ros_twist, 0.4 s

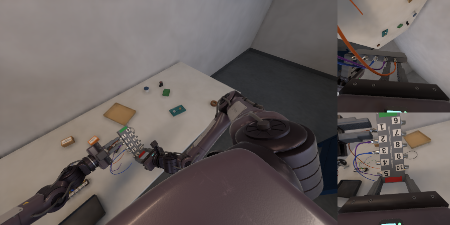R 402 -82 176, 75 36 -56, 30 -93 -21, 60. L 485 -16 276, 30 -93 -20, 77 11 63, 18. Camera 117 -46 846, 50 -38 -78, -60 -80 0

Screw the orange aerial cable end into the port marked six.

right_twist: {linear: {x: 0.000, y: 0.000, z: 0.000}, angular: {x: 0.00, y: 0.00, z: 0.00}}
right_gripper: {position: 0.050}
left_twist: {linear: {x: 0.013, y: 0.009, z: -0.018}, angular: {x: 0.32, y: -1.02, z: -0.22}}
left_gripper: {position: 0.018}
